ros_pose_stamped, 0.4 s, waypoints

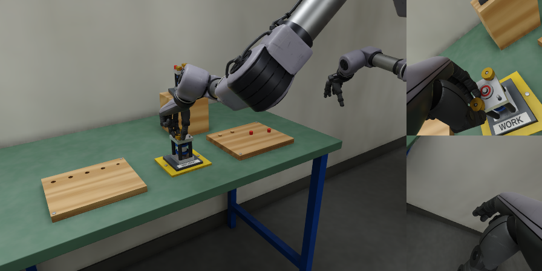R 612 -204 945, 4 -22 -97, 99 -12 7, 96, tips 15 -12 123, 26 105 124, 5 106 125, -16 106 122, -40 102 103. L 402 543 970, 0 1 -100, -93 -37 0, 21, tips 15 -28 124, 22 -65 125, 5 -64 126, -11 -40 66, -27 -38 59. Base. Camera -517 721 1365, 88 -25 -40, -28 -96 -3
right_pose: {position: {x: 0.6120, y: -0.2035, z: 0.9454}, orientation: {x: 0.745, y: 0.657, z: -0.056, w: 0.097}}
right_gripper: {position: 0.0960}
right_thumb: {thumb_x: 0.0150, thumb_y: -0.0121, thumb_z: 0.1231}
right_index: {index_x: 0.0259, index_y: 0.1054, index_z: 0.1244}
right_middle: {middle_x: 0.0050, middle_y: 0.1063, middle_z: 0.1253}
right_ring: {ring_x: -0.0161, ring_y: 0.1062, ring_z: 0.1217}
right_little: {little_x: -0.0397, little_y: 0.1020, little_z: 0.1032}
left_pose: {position: {x: 0.4022, y: 0.5427, z: 0.9701}, orientation: {x: -0.826, y: 0.563, z: 0.004, w: 0.002}}
left_gripper: {position: 0.0210}
left_thumb: {thumb_x: 0.0154, thumb_y: -0.0283, thumb_z: 0.1244}
left_index: {index_x: 0.0221, index_y: -0.0650, index_z: 0.1248}
left_middle: {middle_x: 0.0050, middle_y: -0.0636, middle_z: 0.1257}
left_ring: {ring_x: -0.0113, ring_y: -0.0403, ring_z: 0.0660}
left_little: {little_x: -0.0271, little_y: -0.0379, little_z: 0.0592}
base: {forward: 0.0000, left: 0.0000, turn_left: 0.000}

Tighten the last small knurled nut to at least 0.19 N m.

right_ring: {ring_x: -0.0161, ring_y: 0.1062, ring_z: 0.1218}
left_gripper: {position: 0.0047}
left_thumb: {thumb_x: 0.0163, thumb_y: -0.0432, thumb_z: 0.1204}
left_index: {index_x: 0.0209, index_y: -0.0568, index_z: 0.1239}
left_middle: {middle_x: 0.0050, middle_y: -0.0557, middle_z: 0.1227}
left_ring: {ring_x: -0.0113, ring_y: -0.0403, ring_z: 0.0650}
left_little: {little_x: -0.0271, little_y: -0.0379, little_z: 0.0582}
